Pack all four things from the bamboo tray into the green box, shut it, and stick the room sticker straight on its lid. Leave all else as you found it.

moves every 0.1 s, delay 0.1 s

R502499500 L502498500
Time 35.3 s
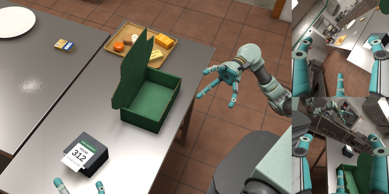C550 R561727445432508427427493567142t500418647i571541647m429541647e647772471 L455711340444511582580531551142t500582647i571459647m429459647e522759263

R506487504
R512468511
R514461513
R512469511
hold
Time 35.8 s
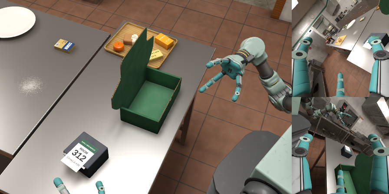C550 R564719447432508427427493567142t500418647i571541647m429541647e647769474 L455711340444511582580531551142t500582647i571459647m429459647e522759263

R504493502
hold
L501499499
hold
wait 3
R502498499
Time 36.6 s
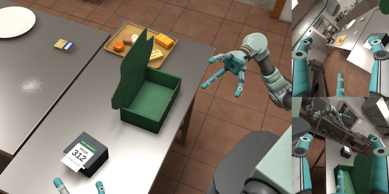C550 R565716448432508427427493567142t500418647i571541647m429541647e646766476 L455711340444511582580531551142t500582647i571459647m429459647e522759263

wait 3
R502499500
B501498501
B505492505
B511483510
B518474515
B523466519
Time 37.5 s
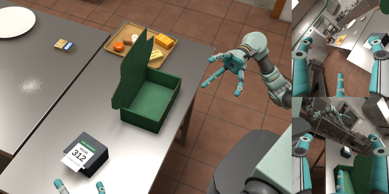C550 R564716450433508426426492566142t500418647i571541647m429541647e646766480 L456712340443511581580531552142t500582647i571459647m429459647e524759265

B529459524
B533453528
B537448531
B540444533
B542440535
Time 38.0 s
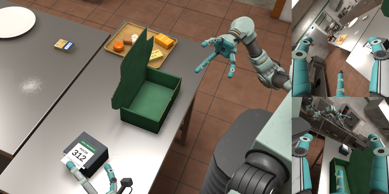C550 R561716472439508421420493560142t500418647i571541647m429541647e639766507 L461711353436511576575531558142t500582647i571459647m429459647e535758283

B544438536
B544438537
B544439536
B541441535
B539444533
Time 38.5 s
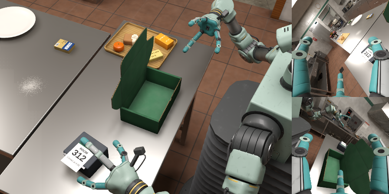C550 R552717501450507414414493550142t500418647i571541647m429541647e625766546 L468711372427511568567531567142t500582647i571459647m429459647e550759310

B536449531
B532454527
B527461523
B522469518
B516477514
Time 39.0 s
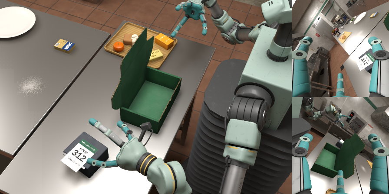C550 R541717526459507409409493540142t500418647i571541647m429541647e608766579 L471711388421511560560531574142t500582647i571459647m429459647e560759337

B510485508
hold
hold
hold
hold
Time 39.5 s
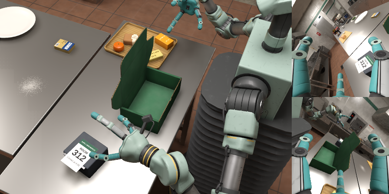C550 R539716530461507408408493538142t500418647i571541647m429541647e606766584 L472711391419511558558531575142t500582647i571459647m429459647e561759341

hold
hold
hold
hold
hold
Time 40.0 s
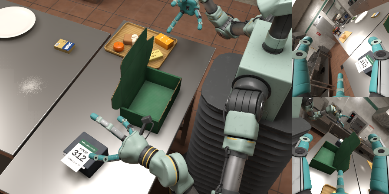C550 R538717530461508408408493538142t500418647i571541647m429541647e605766584 L471711391419511558558531575142t500582647i571459647m429459647e561759340

hold
hold
hold
R498499503499501494500t500505500i496498500m504498500
R493499505499502487500t500512500i490494500m510494500
R486499508498504476500t500511500i490494500m510494500
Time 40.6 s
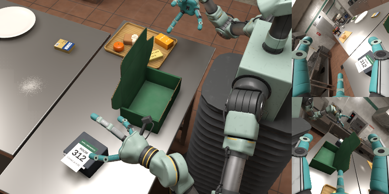C550 R538716530461508408408493539142t500419647i570540647m430540647e605766584 L472712391419511558558531575142t500582647i571459647m429459647e561759340

R480499510498506467500t500509499i491495499m509495499
R477500512497508461500t500506500i491495500m509495500
R475501513497510458500t500505500i490495500m510495500
R474502512497512458500t500506500i490494500m510494500e481469512
R474503511496513458500t500507500i490494500m510494500
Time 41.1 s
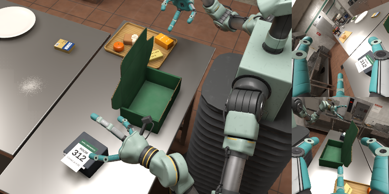C550 R531717533460521411416530545111t500434647i554531647m446531647e601757589 L472711391419511558558531575142t500582647i571459647m429459647e561759340

R473503511496515459500t500508500i490494500m510494500
R473503511496517459500t500508500i496498500m504498500
R474503511497518460500t500508500i496498500m504498500
R474503511497520461500t500508500i497498500m503498500
R474503511497521462500t500503500i500499500m500499500
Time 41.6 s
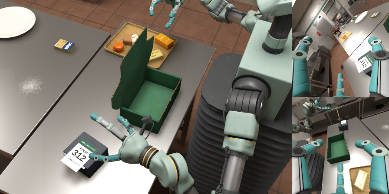C550 R520719538460538417453570554086t500446647i543525647m457525647e594746592 L472711391419511558558531575142t500582647i571459647m429459647e561759340

R474503512497522462500t500507499i487492498m513492498e476473499
R474503512497523463500t500503500i498499500m502499500
R474503512497525464500t500509499i490495498m510495498
R474504512497526465500t500501500i505503500m495503500
R474504512497528466500
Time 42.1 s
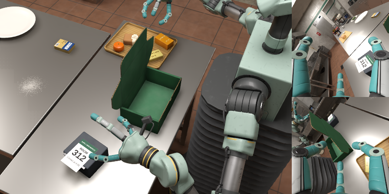C550 R510721542461555426508582556069t500455646i536520646m464520646e586735592 L472712391419511558558531575142t500582647i571459647m429459647e561759340

R475505513497529466500i506503501m494503501
R475505512497530467500
R475506513498531469500
R476507513498532470500
R476508512498533471500
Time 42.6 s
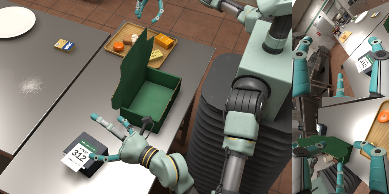C550 R500724547463569438561569540076t500454646i540523647m460523647e578726590 L472711391419511558558531575142t500582647i571459647m429459647e561759340

R476509513499534472500e476482485
R477510512499534473500
R477511512499535474500
R478513512500536476500
R478513512500537477500
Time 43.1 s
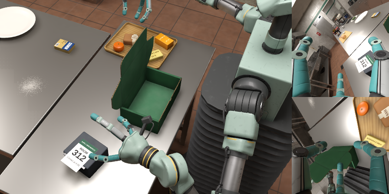C550 R491728552467581452591540504076t500454646i540523647m460523647e569719585 L472711391419511558558531575142t500582647i571459647m429459647e561759340

R479515512501538478500
R480516511501539479500
R481518510501540481500
R482519510502540482500
R483520509502541484500e481490481
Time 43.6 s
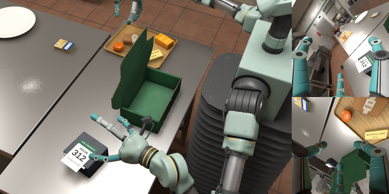C550 R482735557472590467590513458076t500454646i540523647m460523647e562713579 L472712391419511558558531575142t500582647i571459647m429459647e561759340

R484521509503541485500e482489481
R486522508503542487500e485488483 Le498499500
R487524507504542488500e485491482 Le498500500
R490526506504543489500e487496482
R491526505505543491500e485497481 Le498499500
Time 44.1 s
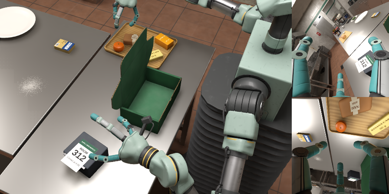C550 R476744560477596484557500418076t500454646i540523647m460523647e556710573 L472712391419511558558531575142t500582647i571459647m429459647e561759340

R493528504505544492500e486500481
R494528503506543494500e486499481 Le499499500
R496528503506544495500e487502481
R497528501506542497500e487503481 Le498500500
R499524501506538498500e487504483
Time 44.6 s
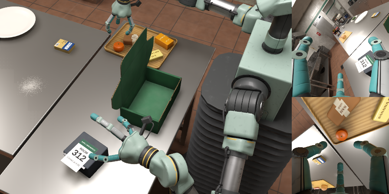C550 R472754562484599502505502400076t500454646i540523647m460523647e551709567 L472711391419511558558531575142t500582647i571459647m429459647e561759340

R499520500505530499500e490503485
R501512501503520499500
R501506501
R502501500501504500500
hold
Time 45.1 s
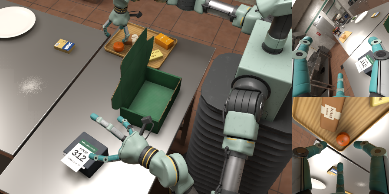C550 R471762563489599513467508406076t500454646i540523647m460523647e548710562 L471712391419511558558531575142t500582647i571459647m429459647e561759340

hold
hold
R502505501
R503513501
R504523501
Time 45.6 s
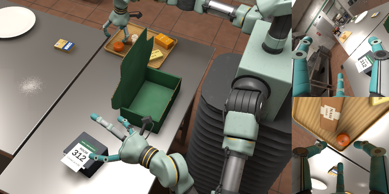C550 R471763563489598514466509406076t500454646i540523647m460523647e548710562 L472711391419511558558531575142t500582647i571459647m429459647e561759340

R505530501
R504532501
R504531501
R503528500
R503524500
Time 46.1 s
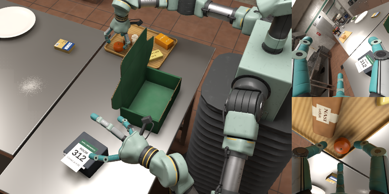C550 R472774563489598513467509406076t500454646i540523647m460523647e549717563 L472712391419511558558531575142t500582647i571459647m429459647e561759340

R502519500
R502514500
Rt500500501
hold
hold
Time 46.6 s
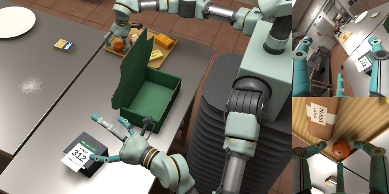C550 R472777563488598516467511406077t500453646i540523647m460523647e549720562 L472711390419511558558531575142t500582647i571459647m429459647e561759340

Rt500501502
hold
hold
R503513502t500508501i493496500m507496500
Rt500512500i489494500m511494500
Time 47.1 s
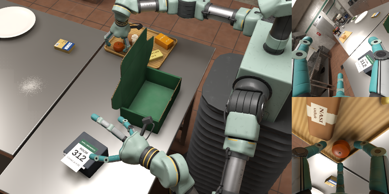C550 R472777563489598517466513407076t500453646i540523647m460523647e549720561 L472711390419511558558531575142t500582647i571459647m429459647e561759340

Rm511494500
Rt500512500i489494500m511494500
Rt500512500i495497500m505498500
Ri495497500m504498500
Rt500512500
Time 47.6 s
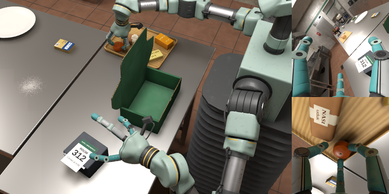C550 R473777564489598518466513407053t500458646i527515647m474515647e549720562 L472711390419511558558531575142t500582647i571459647m429459647e561759340

hold
Rt500512500i499500500
Rt500513500
hold
Rt500503499i497499499m502499499
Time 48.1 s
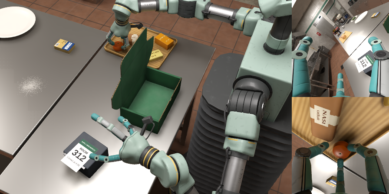C550 R473777564489598518466513407050t500459647i525515647m475515647e549719562 L472711390419511558558531575142t500582647i571459647m429459647e561759341

Rt500507498i492495497m508495497
Rt500512497i486492495m513492495
Rt500518497i484491493m517491493
R502513498t500516497i489494495m512494495
Rt500511499i496498499m506497498
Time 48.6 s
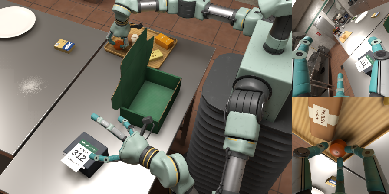C550 R472777564489598518466513407039t500458646i517509644m481510644e549720561 L472711390419511558558531575142t500582647i571459647m429459647e561759340

Rt500505500i503502502m498502502
Rt500502501i502502502m498502503
Rt500504501i502502501m497503503
R503508501t500505500i500500499m498502502
R503505500t500506499i499499499m500500501
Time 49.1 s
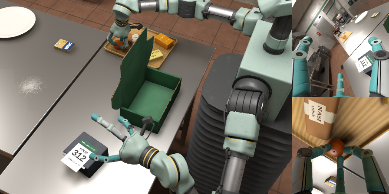C550 R472778563488598516466511406028t500467645i515509644m486508642e549720562 L472711390419511558558531575142t500582647i571459647m429459647e561759340

R506497500t500506499i498498499m501499500
R512485500t500507499i497498499m502498500
R525473500t500508498i496498498m503498499
R543464500498501500500t500507498i496498498m504497498
R560460499t500498502i512507504m488507504
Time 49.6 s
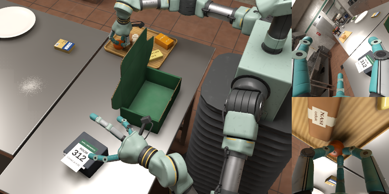C550 R475774563489598514467509406019t500475644i512507642m488507642e551719566 L471712391419511558558531575142t500582647i571459647m429459647e561759340

R572464496499502500500t500496503
R559475496
R538485497
Rm499501501
hold
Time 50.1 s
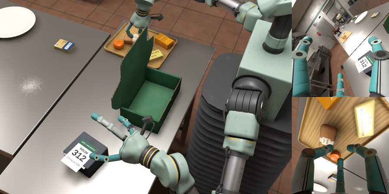C550 R496763562488598513465509407040t500472646i524514646m476514646e566714583 L472711391419511558558531575142t500582647i571459647m429459647e561759340

hold
hold
hold
R480498505500493500500t500494500i506503500m494503499
R458498510500485500500t500486500i513507500m487507499
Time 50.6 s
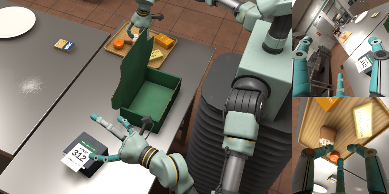C550 R496763562489598513465509407040t500472646i524514646m476514647e566713583 L472711391419511558558531575142t500582647i571459647m429459647e561759340

R441496514500479500500t500483500i515509500m485508500
R437494516500476501500t500488500
R450493514500479501500
R469494510i502501500
Rm499501500
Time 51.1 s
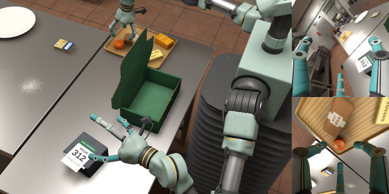C550 R476762567487599510489508401075t500454646i539523646m461522647e555710571 L471712390419511558558531575142t500582647i571459647m429459647e561759340

R497497503
hold
hold
R501500500
R501506500
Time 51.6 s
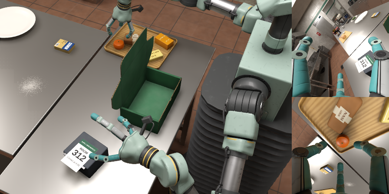C550 R474762568486599509493508401076t500454647i540523646m460523647e553709568 L472711391419511558558531575142t500582647i571459647m429459647e561759340

R501513500
R500523500
R500529500
R500532500
R500532500
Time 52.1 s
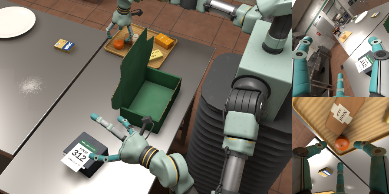C550 R473768567486599509493508401076t500454647i540523646m460523647e552713568 L472711391419511558558531575142t500582647i571459647m429459647e561759340

R501528500
R501525500
R502519500
R502514501
R502508501
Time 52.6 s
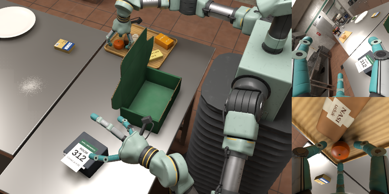C550 R473779567486599509493508401076t500454647i540523646m460523647e552719567 L472712391419511558558531575142t500582647i571459647m429459647e561759340

hold
hold
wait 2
Rt500508500i493496500m507496500
Rt500512500i490494500m510494500
Rt500512500i490494500m510494500
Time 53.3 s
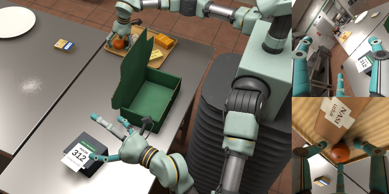C550 R473781568486599509493508401073t500455647i539522646m461522647e552721567 L472712391419511558558531575142t500582647i571459647m429459647e561759340

Rt500512500i490494500m511494500
Rt500503499i497498499m504498499
Rt500506498i492496498m509495497
Rt500510496i487492495m515491494
Rt500512496i484491494m516490493
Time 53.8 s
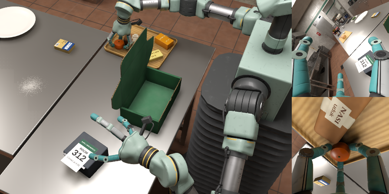C550 R473781568486599509493508401050t500468646i529516646m471517647e552721567 L472712391419511558558531575142t500582647i571459647m429459647e561759340

R502496500
R502493500i486493495m515491494
R503483500
R504468500500501500500
R512451499500502500500
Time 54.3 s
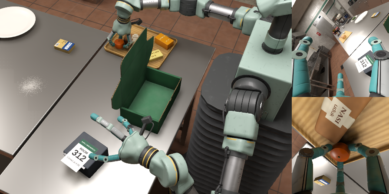C550 R473778568486599509493508401047t500469646i527515646m472516646e552719567 L472712391419511558558531575142t500582647i571459647m429459647e561759340

R523434497500504500500
R538426493500505500500
R551425490500506500500
R560430484500506500500
R566436479500506499500e536468531
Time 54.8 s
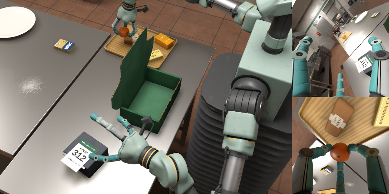C550 R483755565485598511488509401047t500469646i527515646m472516646e561704578 L472711391419511558558531575142t500582647i571459647m429459647e561759340

R570442472499505499500e532469525
R571448465499505499500e529473520
R570456455499506499500m514490495e522475513
R568464446500506499500e511479504
R561473436500506499500
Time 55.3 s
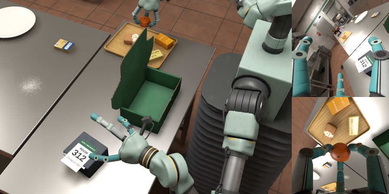C550 R506736555486598511481508402047t500469646i527515646m472516646e571695586 L472711391419511558558531575142t500582647i571459647m429459647e561759340

R552483427500506499500
R540493419500506499500
R528502413500506499500e455496457
R516510410500506499500e447501445
R505517410499505499500
